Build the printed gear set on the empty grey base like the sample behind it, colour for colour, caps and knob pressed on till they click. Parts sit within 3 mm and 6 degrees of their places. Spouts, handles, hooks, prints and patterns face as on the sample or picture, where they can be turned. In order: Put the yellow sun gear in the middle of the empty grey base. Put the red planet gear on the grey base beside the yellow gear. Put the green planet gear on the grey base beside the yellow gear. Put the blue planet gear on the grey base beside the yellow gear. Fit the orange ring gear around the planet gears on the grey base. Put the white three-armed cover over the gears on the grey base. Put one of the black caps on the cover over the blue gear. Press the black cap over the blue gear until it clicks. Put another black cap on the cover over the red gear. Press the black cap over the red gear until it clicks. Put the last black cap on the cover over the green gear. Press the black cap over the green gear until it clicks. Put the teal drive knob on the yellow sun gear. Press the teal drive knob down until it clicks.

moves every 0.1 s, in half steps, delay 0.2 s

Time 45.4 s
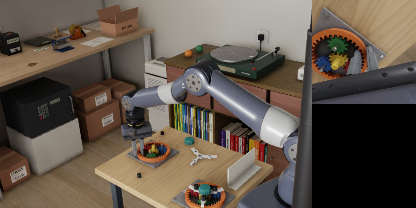C526 R472717591500600500402500478019e533622544

R504494499
R504478499
R504458499
R514444497500502500500
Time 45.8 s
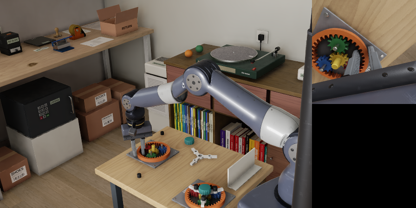C526 R473716591500600500402500478022e533621544

R530442495500504500540
R562462494500510500540
R593486491500514500540
R605496489500514500540
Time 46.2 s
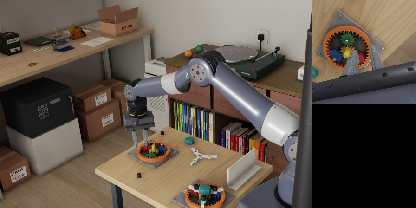C526 R477705590499600500402499480032e537613542

R607496489500514500540
R604498487500516500540
R603500490500516500500
R605498489500514500500
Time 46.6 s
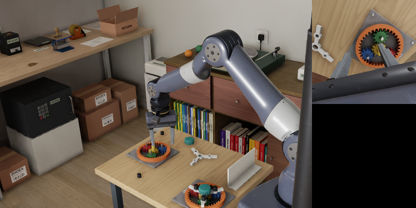C526 R499705588499600501400499491068e548598541

R605498489497514499500
R602500488499516498500
R600506489500514500500
R584520490500512500500
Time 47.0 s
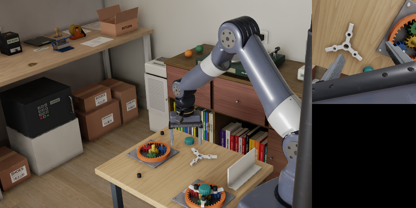C526 R522705586499600500400499503094e560588540

R561534492499510498500
R535534496
R515526499
R504514499500500500500
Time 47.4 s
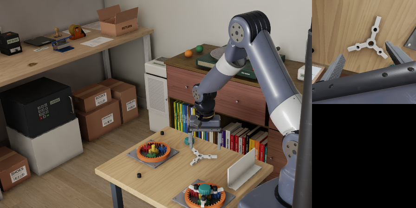C526 R538711584499600500401499512094e567585541

hold
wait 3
R500500500
hold
hold
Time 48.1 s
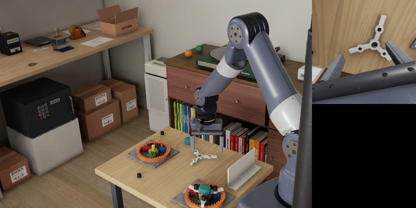C526 R538713584499600500401499512094e567586543

hold
R499512498
R499526496
R500528496
R501520497
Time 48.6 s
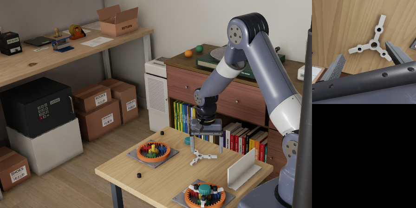C526 R538714584499600500401499512094e566587543

R502510499
hold
hold
R502498499500500500460
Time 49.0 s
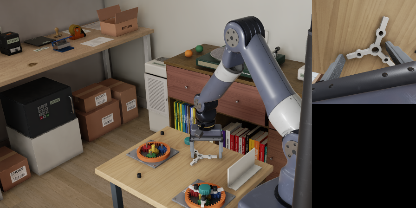C526 R538719584499600500401499512094e564590545

R502498499500500500460
R502498499500500500460
R502500499500500500460
R500500500501500502460
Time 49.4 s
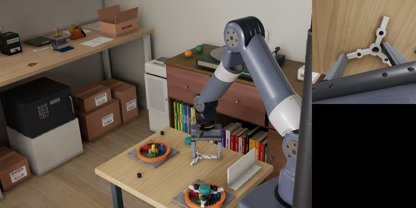C526 R538719584499600500401499512084e564590545

R500500500501500502490
R502500499500500500490
R502500499500500500490
hold
hold
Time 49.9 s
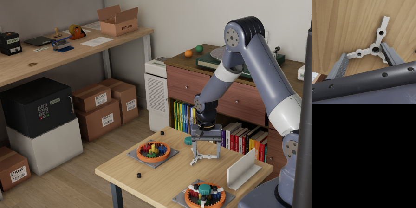C526 R538719584499600500401499512076e564590545

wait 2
R501480497
R497458499500498500500
R484440504500494500500
R467438510500490500500
R442454517500484500500
R420476521500478500500
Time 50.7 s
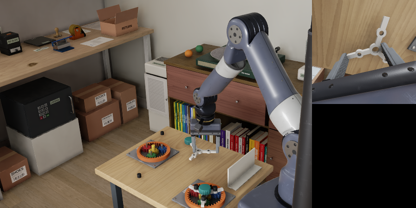C526 R537713584499600500401499510076e566586542

R405490524500474500500
R403496525500474500500
R401498526500474500500
R405500524501474502500
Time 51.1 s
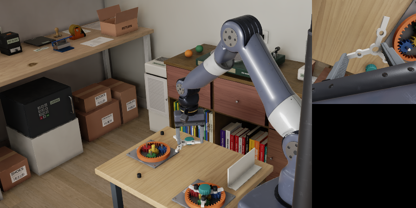C526 R520705589500600500400500494076e560589541

R418502521501476502500
R434504518501482502500
R455508512501488502500
R479512506500494500500
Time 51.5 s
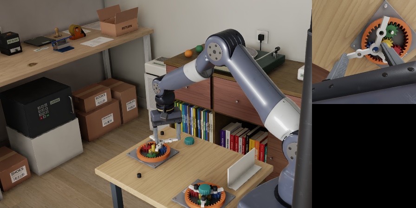C526 R500705594500600500403500475076e549600544

R494508502
hold
R502498499501500502500
hold
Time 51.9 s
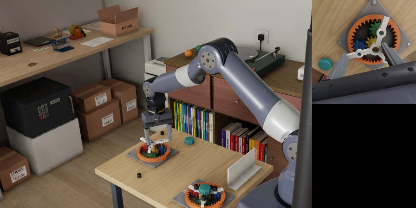C526 R493707596500600500405500469076e545605545

hold
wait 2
R504500499
hold
hold
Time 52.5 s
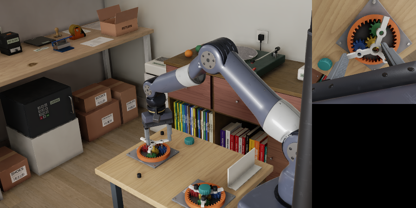C526 R493707596499600500405499469076e545605545

hold
R503500501
R503504501
R502508499
R502508499
R504508499
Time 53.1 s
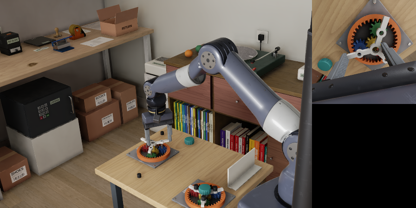C526 R493708596499600500405499469076e545605546

R504508499
R502508499
R502510499
R502510499
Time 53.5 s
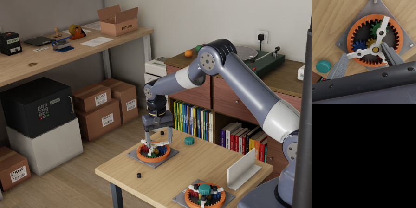C526 R493710596499600500405499469076e545606546

R502508499
R502508499
R502508499
R502506499
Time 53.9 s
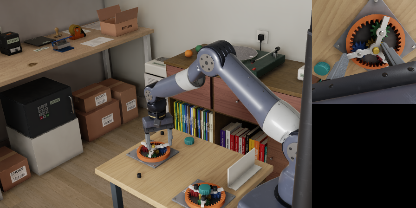C526 R493713596499600500405499469076e544608546

hold
hold
R502498499500500500510
R502498499500500500508
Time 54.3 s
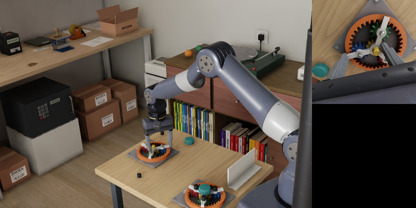C526 R493714596499600500405499469076e544608547

hold
hold
R504488499
R504470499
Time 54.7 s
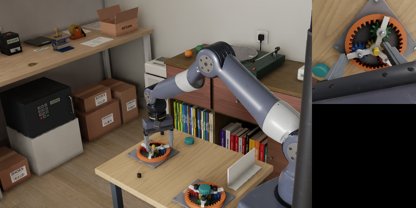C526 R493714596500600500405500469084e544609547

R518458496500498500500
R545458488
R572468480500498500500
R590484473500498500500
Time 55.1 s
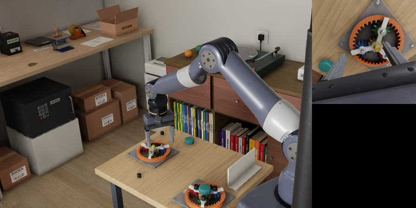C526 R495708595500600500405500469084e546605545

R598496470500496500460
R600500472500496500460
R602498471500498500460
R598498472500498500464
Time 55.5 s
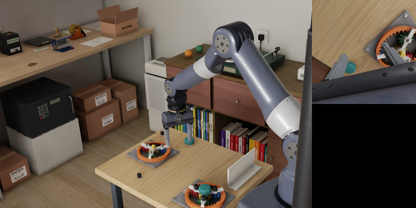C526 R515705590499600500406499466074e556592542

R600498472500496500500
R600498472
R600498470499496498500
R600500470
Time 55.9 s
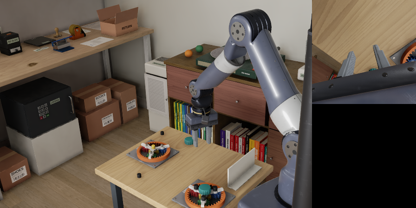C526 R537705584499600500407499464038e567583539

R600500472500498500500
R600500472500496500500
R588508474
R573522479499498498500
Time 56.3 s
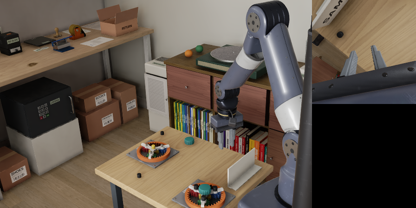C526 R559705578499600500407499462034e578577535

R550530486
R525530493500498500500
R508520497
hold
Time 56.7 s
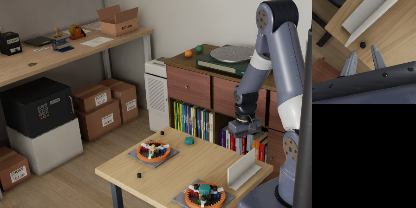C526 R572710574499600500408499461034e585576536

hold
R500500500
hold
R500508500
R500522500
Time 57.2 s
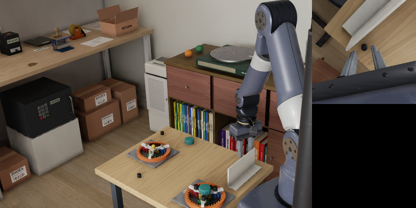C526 R573712574499600500408499460034e585577539

R500530500
R500528500
R502520499
hold
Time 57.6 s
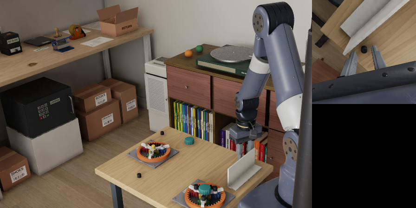C526 R572716574499600500408499460034e584580542

hold
R500498500500502500466
hold
hold
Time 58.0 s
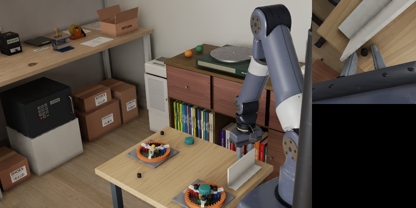C526 R573719574499600500408499460034e583582544

R501500497
hold
hold
hold
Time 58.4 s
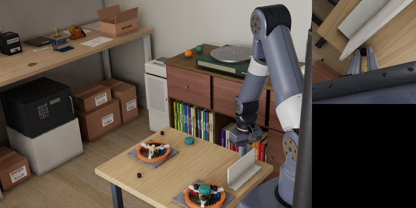C526 R572719574499600500408499461014e583582544

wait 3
R500502500
hold
hold
R500482500
R498460501
R488440502500498500500
R473436508500496500500
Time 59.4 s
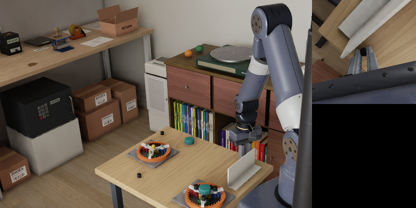C526 R572716574499600500408499461014e583581543

R445452518500494500500
R420474525500492500500
R406492528500490500500
R400498530500490500500
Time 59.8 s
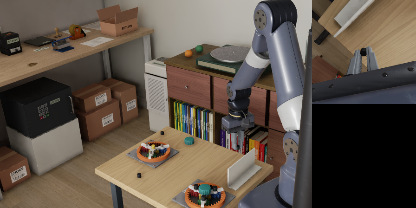C526 R563705577499600500409500458014e583575534

R400500530501492502500
R400500530501490502500
R403500531501490502500
R403498531501490502500
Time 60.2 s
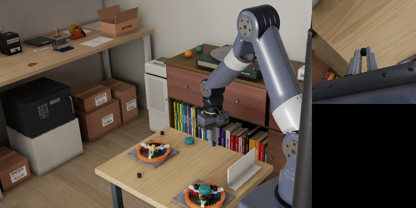C526 R541704583500600500413500452014e572580537

R400498530501490502500
R402500530500490500500
R402500530500490500500
R402500530501492502500
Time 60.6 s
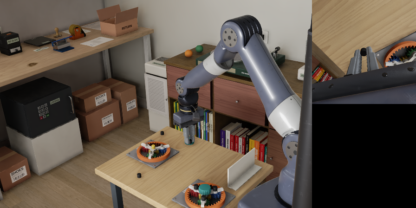C526 R520704590500600500417500445014e561588541

R413504525501492502500
R429508522501492502500
R458516513
R482518504
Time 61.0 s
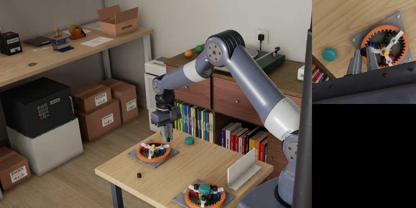C526 R499705596500600500420500439014e550599544

R496512501
hold
hold
R502498499
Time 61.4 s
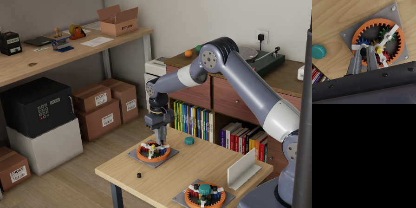C526 R495708597499600500421500439014e546605546

hold
R502502499
R504506499500498500500
R504508499
R502510499500500500500
R502508499
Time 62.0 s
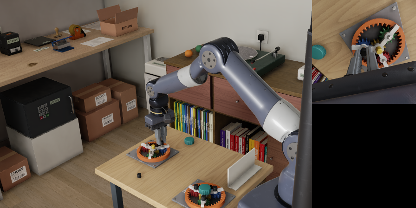C526 R495709597499600500421500438014e546605546

R502506499
R502502499
hold
hold
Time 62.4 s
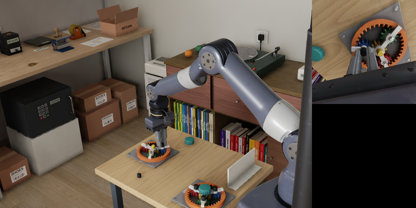C526 R495711597499600500421500438014e546606547

R502498499
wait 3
R502498499500500500510
R502498499500500500508
hold
hold
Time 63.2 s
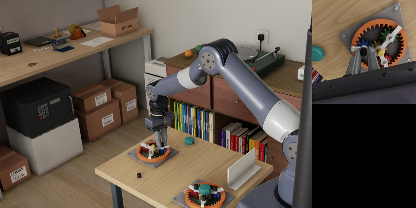C526 R495711597500600500421500438021e546606547

R502494499
R502486499
R502480499
R504482499
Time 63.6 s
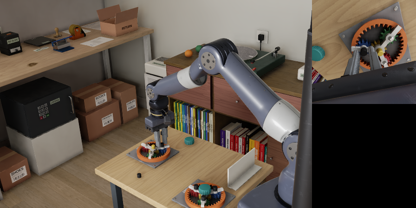C526 R495711597500600500421500438022e546606547

R504488499
hold
R502496499
R501496497500500500478
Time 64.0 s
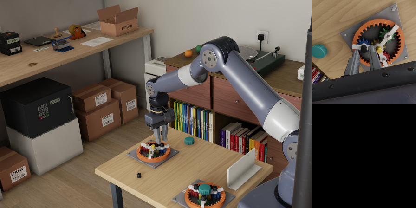C526 R495708597500600500421500438022e546604546

hold
R502498499
hold
hold
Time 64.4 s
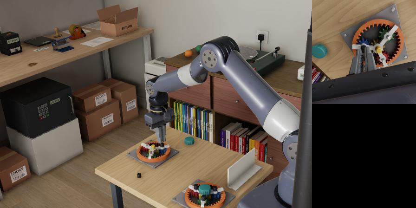C526 R495707597500600500421500438002e546604546

R502504499
R502512499
R502516499
R504516499
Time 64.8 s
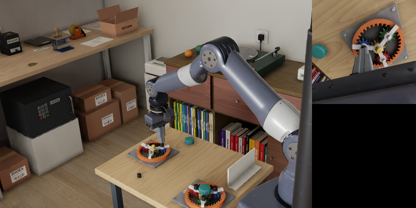C526 R495708597500600500421500438000e546604546

R504524499
R504530499
R504538499
R503544497
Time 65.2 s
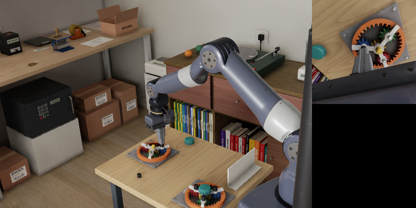C526 R495709597499600501421500438000e546605546

R501544497
hold
hold
R504524499
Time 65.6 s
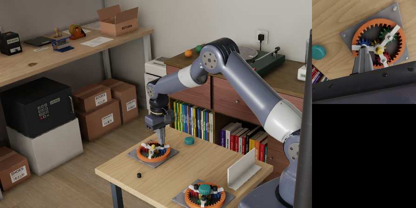C526 R495709597499600501421500438000e546606546

R503504501
R501484521501500502500
R501468549503500503534
R502472576506500504500
R502490593507500506500
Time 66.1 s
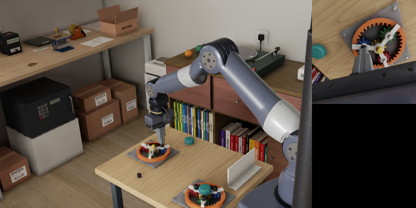C526 R495708599499600500421500438000e546606547

R502500604507500506500
R502504604507500506500
R502516587506500504500
R501528566506500504500
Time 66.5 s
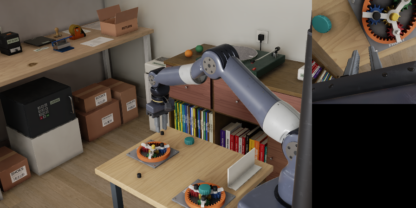C526 R495705618496600504421499438028e548615555

R499530539
R501524515
R501514502
R502504499
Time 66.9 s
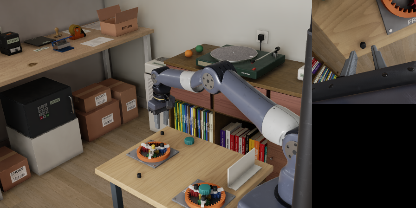C526 R495710633493599507421499438034e548630563

hold
hold
hold
hold
R502496499
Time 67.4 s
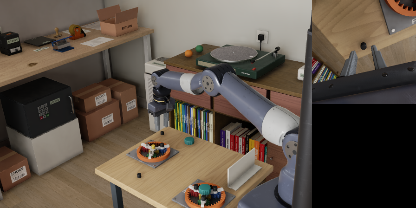C526 R495712633493599508421499438034e548632563

hold
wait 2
R503514497
R503530497
R503534497
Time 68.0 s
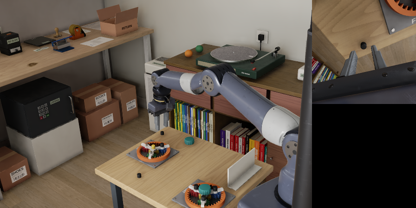C526 R495712634493599508421499438034e548632563

R502524499
R502512499
hold
hold
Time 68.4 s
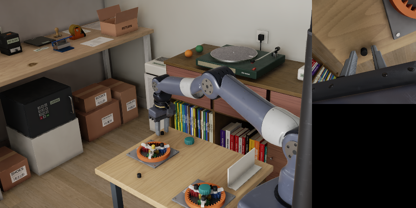C526 R495718633493599508421499438034e547635563

R502498499502500499466
hold
hold
hold
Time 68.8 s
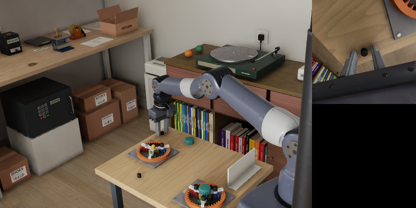C526 R495718633493599509421500438028e547635563

hold
hold
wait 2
R501478497
R500456494
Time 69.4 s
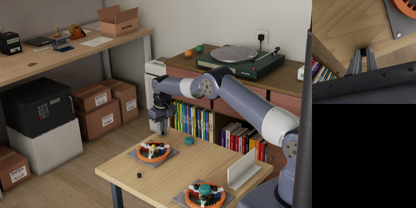C526 R495718633493599509421500438013e547635563

R494440479500496500500
R486436461500490500500
R472450436500486500500
R465474417500482500500
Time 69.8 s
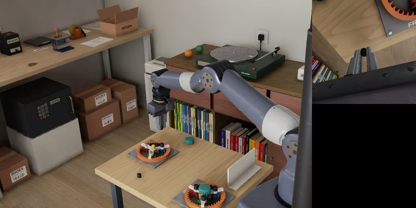C526 R494709630493599509423500436013e548629562

R460488408500480500500
R462496408500480500500
R465504417500480500500
R473508433498484501500
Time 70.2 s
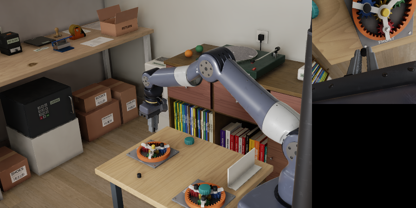C526 R486704613492599508432501427013e545615552

R482514458498490501500
R492518479
R500512494
hold
